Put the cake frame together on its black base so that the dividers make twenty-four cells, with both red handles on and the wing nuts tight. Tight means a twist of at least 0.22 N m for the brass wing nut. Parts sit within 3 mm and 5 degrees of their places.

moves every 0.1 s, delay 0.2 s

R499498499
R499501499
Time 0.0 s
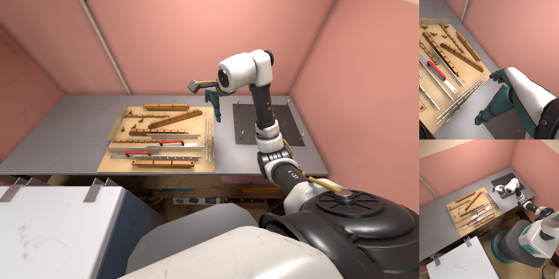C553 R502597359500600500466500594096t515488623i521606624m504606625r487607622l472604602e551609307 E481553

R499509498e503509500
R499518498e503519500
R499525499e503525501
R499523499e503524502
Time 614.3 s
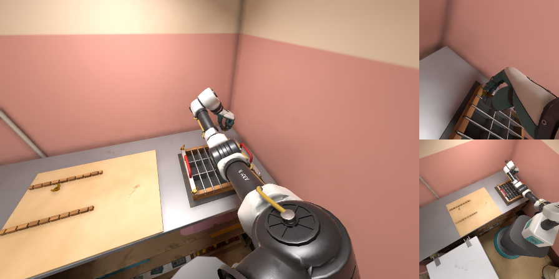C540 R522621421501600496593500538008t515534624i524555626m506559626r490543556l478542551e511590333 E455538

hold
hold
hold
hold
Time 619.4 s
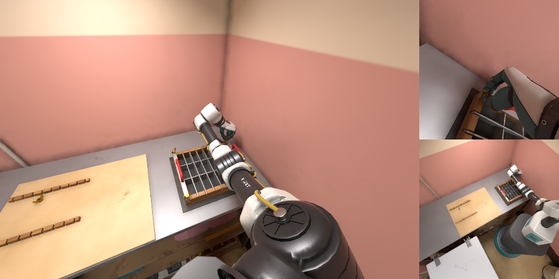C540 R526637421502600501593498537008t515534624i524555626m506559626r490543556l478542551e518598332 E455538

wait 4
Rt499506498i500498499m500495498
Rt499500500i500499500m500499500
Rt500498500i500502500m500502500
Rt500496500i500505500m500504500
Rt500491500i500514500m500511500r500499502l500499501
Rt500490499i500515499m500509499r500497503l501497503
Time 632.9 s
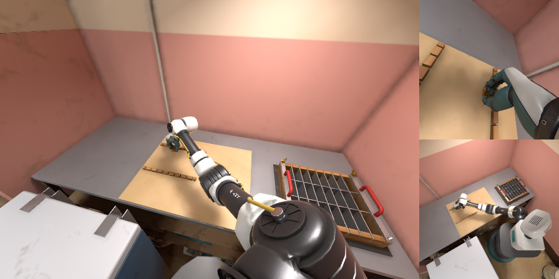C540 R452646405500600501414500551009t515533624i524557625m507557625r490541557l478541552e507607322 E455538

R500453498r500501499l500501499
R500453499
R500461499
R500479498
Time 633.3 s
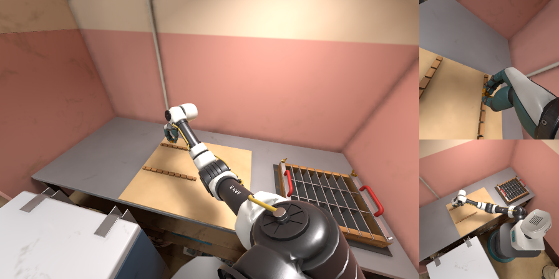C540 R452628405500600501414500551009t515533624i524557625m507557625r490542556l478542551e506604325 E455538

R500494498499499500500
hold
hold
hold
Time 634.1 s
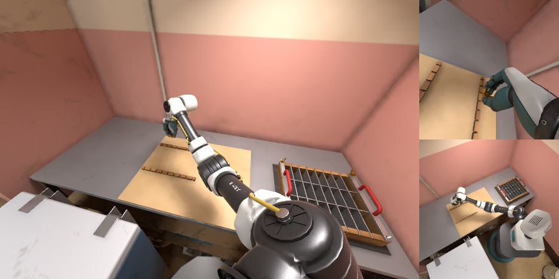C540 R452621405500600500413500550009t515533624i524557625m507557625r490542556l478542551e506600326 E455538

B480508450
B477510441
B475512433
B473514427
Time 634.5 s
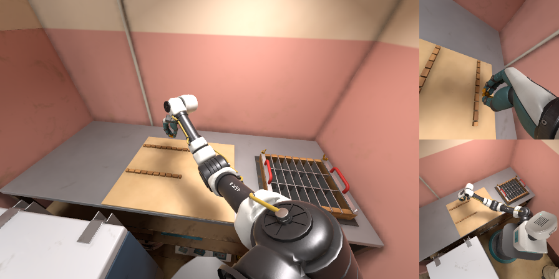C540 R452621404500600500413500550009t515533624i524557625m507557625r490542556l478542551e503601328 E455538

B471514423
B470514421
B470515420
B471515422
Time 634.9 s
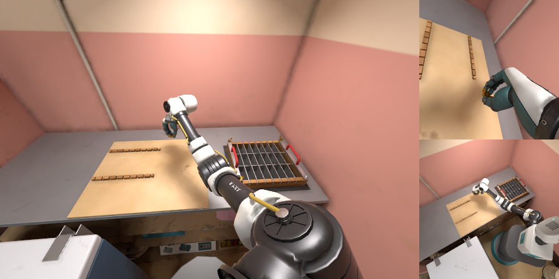C540 R451621405500600500413500550009t515533624i524557625m507557625r490542556l478542551e501600329 E455538

B472514425
B474512431
B476511437
B479509445
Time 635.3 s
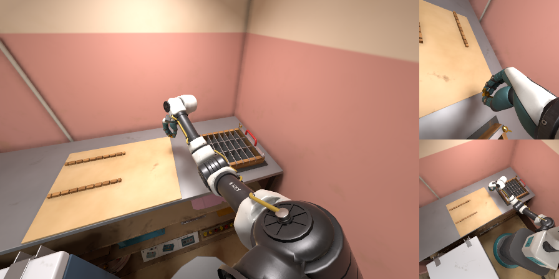C540 R451621405500600500413500550009t515533624i524557625m507557625r490542556l478542551e501600329 E455538

B483508456
B487506467
B492504478
B497501489
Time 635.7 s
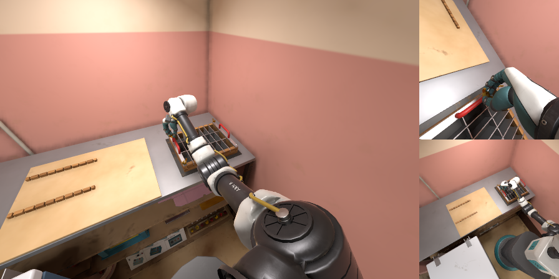C540 R451621405500600500413500550009t515533624i524557625m507557625r490542556l478542551e503600329 E454538

hold
hold
hold
hold
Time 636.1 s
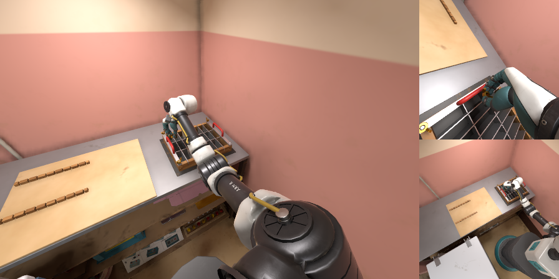C540 R451621405500600500413500550009t515533624i524557625m507557625r490542556l478542551e505600328 E455538

Rt502508498i499494498m499496498r500501500
hold
hold
hold
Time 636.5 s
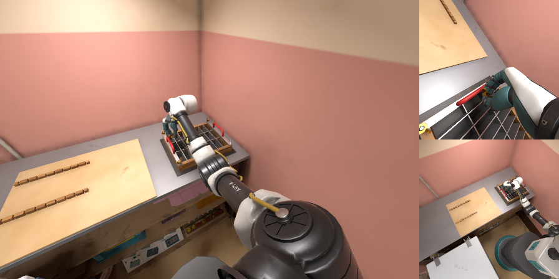C540 R452621405500600500413500550009t516533624i524557625m506556625r490543556l478542551e505600327 E455538

hold
hold
R513498499500508500500t501509497
R526498501500515500500t501510497
R534498502501519500500
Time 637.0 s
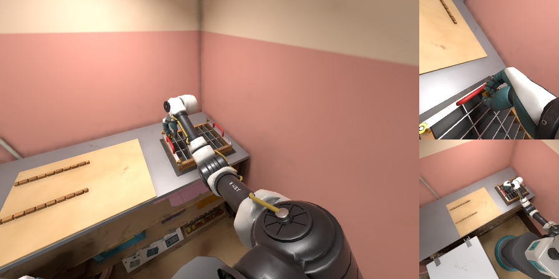C540 R452621405500600500413500550009t516533625i524557625m506556625r490543556l478542551e505600327 E455538

R533497502501519501500i499493497m500496498
R533498502500520500500t501510497
R532498502500519500500
R532498502500519500500i498494498
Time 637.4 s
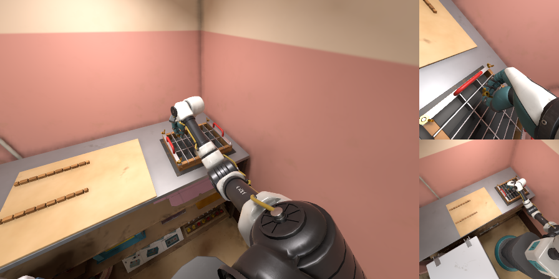C540 R463621406499600501428499569009t516533624i524557625m506556625r490543556l478542551e515606326 E455538

R532498502501519500500
R533498502501519500500
R532498502500519500500
R532498502500519500500
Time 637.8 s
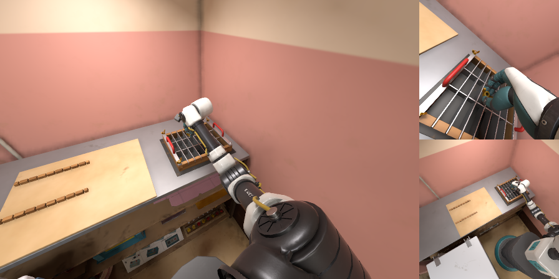C540 R476621408499600501449499586009t516533624i524557625m506556625r490543556l478542551e525609325 E455538

R532498502500519499500
R532498502500519499500
R532497502501519500500
R532498502501519500500
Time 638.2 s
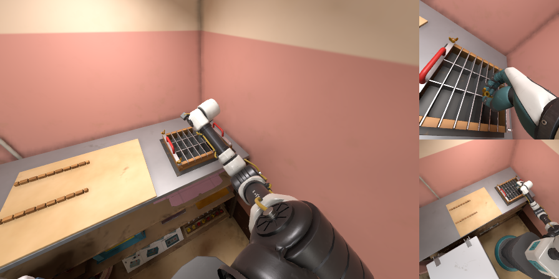C540 R490621409499600501474499597009t516533624i524557625m506556625r490543556l478542551e534609324 E455538

R533498502500520500500
R532498502500520500500
R532498502500519499500
R532498502501519499500
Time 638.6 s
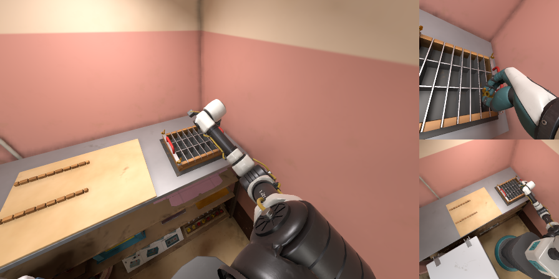C540 R503621411499600502502498600009t516533624i524557625m506556625r490543556l478542551e542608324 E455538

R532498501501519499500
R532498501500519500500
R532499502500519500500
R529506502500517500500
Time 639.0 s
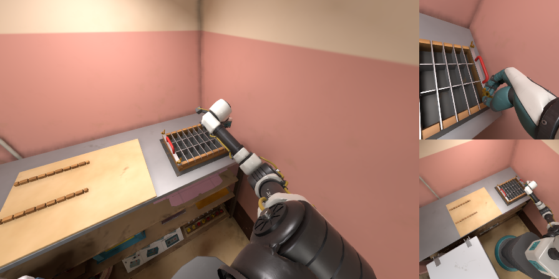C540 R516621412501600503529497596009t516533624i524557625m506556625r490543556l478542551e549606324 E455538

R524513501500514499500
R515520500500509499500
R506522499
R500516498
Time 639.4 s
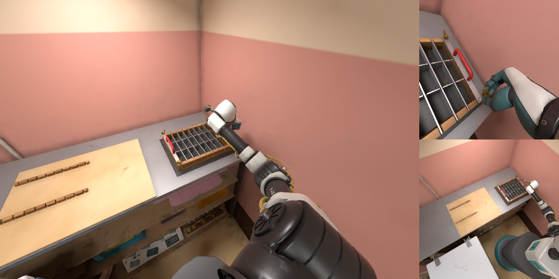C540 R528624413501600502551497586009t516533624i524557625m506556625r490543556l478542551e553604324 E455538

R499505499
hold
hold
hold
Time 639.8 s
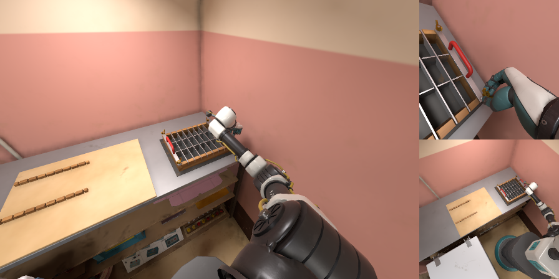C540 R530631414502600502554497584009t516533624i524557625m506556625r490543556l478542551e552606322 E455538

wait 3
R502503497500500501500
R504507495500500502500
R504505496
Rt500510497i499492497m500497499
R500498498
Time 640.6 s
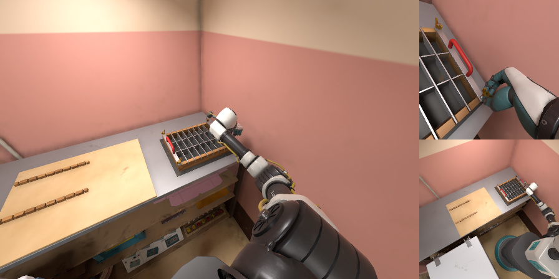C540 R530633413501600502554498584009t516533624i524557625m506556625r490543556l478542551e555606321 E455538

hold
R500498499
hold
hold
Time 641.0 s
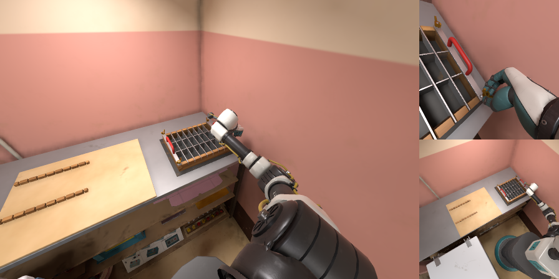C540 R531633413500600502554498584008t514533624i525556625m506556625r490543556l478542551e556606321 E455538

hold
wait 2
R499500499499500498500
R499501500497500496500
R498501499t502510497m500496498
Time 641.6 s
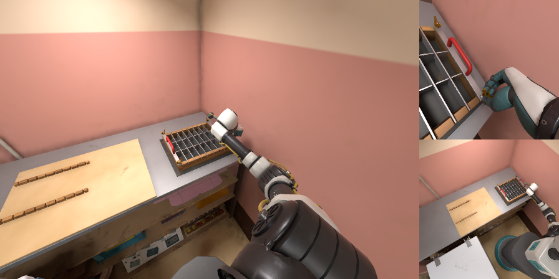C540 R531633413501600502554498584008t514533624i525556625m506556625r490543556l478542551e555606321 E455538

R499500498499500498500
hold
R501500498
R501499499
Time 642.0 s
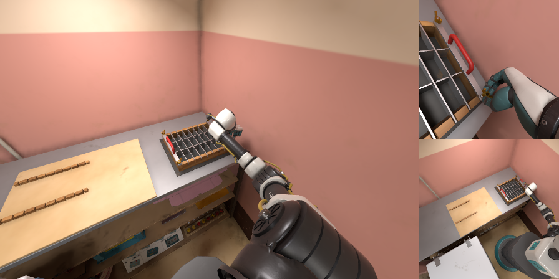C540 R531634413504600499554498584008t515533624i525556625m506556625r490543556l478542551e552607322 E455538

R501499500
R500499500
R499499500
R498501498
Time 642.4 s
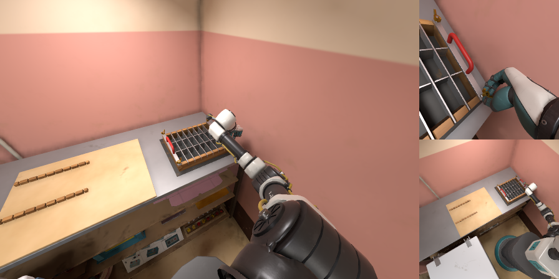C540 R531635413504600499554498584008t515533624i525556625m506556625r490543556l478542551e551607322 E455538

R499503498t503510497
R500504498
R500504498
hold
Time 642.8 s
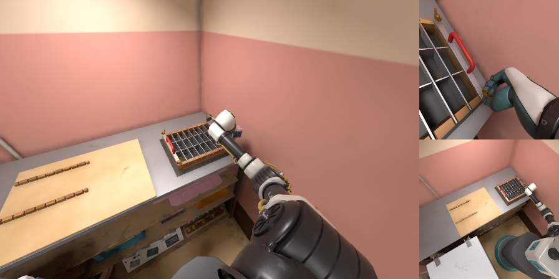C540 R531636413504600499554498584009t515533624i525556625m506556625r490543556l478542551e551608321 E455538

hold
R499498499
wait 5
Rt501505499i499496499m500498499
Rt500499500i500499500m500499500
Rt500498500i500502500m500502500
Rt500496500i500504500m500504500
Rt500492500i501510500m500512500r500499502l500499501
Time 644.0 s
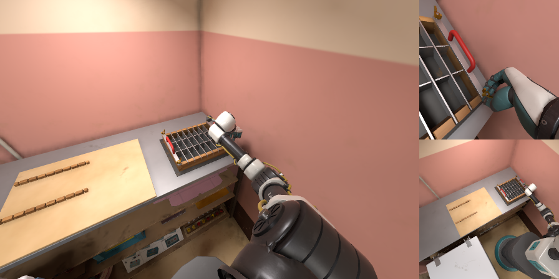C540 R531637413504600499554498584010t515532624i525557625m506557625r490543556l478542551e551608321 E455538

Rt500494500i499510500m500512500r500500504l501497503
Rt500497500m500507500r500499504l500499504
Ri499502500m500501500r500497504l500499503
R500494498r500498504l501499505
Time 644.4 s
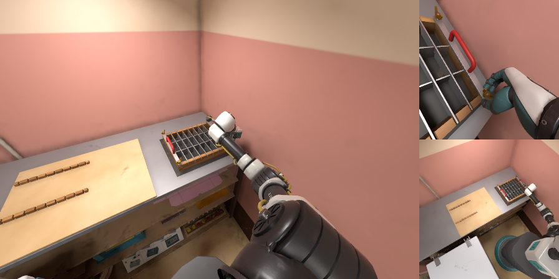C540 R531637413504600499554498584027t515525624i525566625m506567625r490542558l478541552e551608321 E455538

R500485498r500498504
R500470499r500500502l501500504
R500453499r500500502l500500502
R500455499
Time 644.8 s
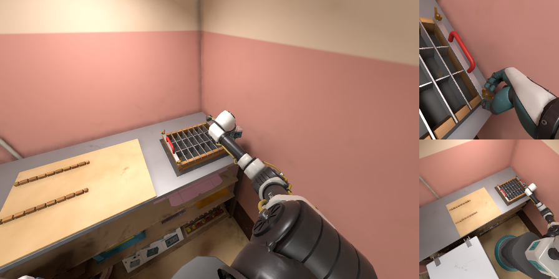C540 R531636413504600499554499584029t515525624i524568625m506568625r490540564l479539558e551608321 E455538

R500473498
hold
hold
Rr500500501
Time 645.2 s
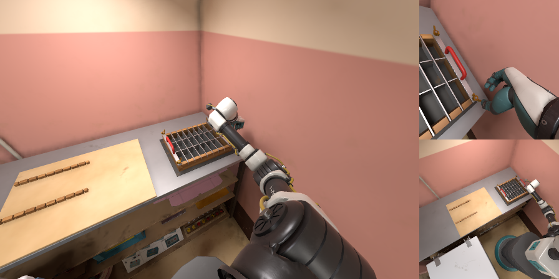C540 R531621413504600499554498584029t515525624i524568625m506568625r490540565l479539560e552602325 E455538

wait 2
R500498499t504502500i500505501m500501500
Rt528515497i501524500m500513504r500500505l500500501
Rt547535485i502547492m500542503r499507531l500500514
Rt545551469i502560478m499569487r494547553l493522540
